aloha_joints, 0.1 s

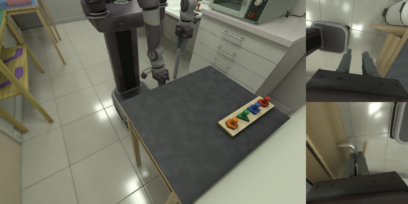R joints -24 55 36 80 -6 -6 -62, 450 -14 697, 24 12 -96, -97 -1 -24, 10. L joints 0 12 45 112 1 11 -91, 329 188 847, -1 0 -100, 100 0 -1, 32. Torso joints 696. Base. Camera 922 -390 1256, -56 37 -74, 53 85 2
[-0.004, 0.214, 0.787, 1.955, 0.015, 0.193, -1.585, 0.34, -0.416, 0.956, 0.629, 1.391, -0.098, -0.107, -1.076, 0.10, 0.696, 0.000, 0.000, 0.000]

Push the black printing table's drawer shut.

[-0.004, 0.212, 0.788, 1.957, 0.015, 0.191, -1.584, 0.34, -0.416, 0.952, 0.633, 1.393, -0.091, -0.112, -1.083, 0.00, 0.696, 0.000, 0.000, 0.000]
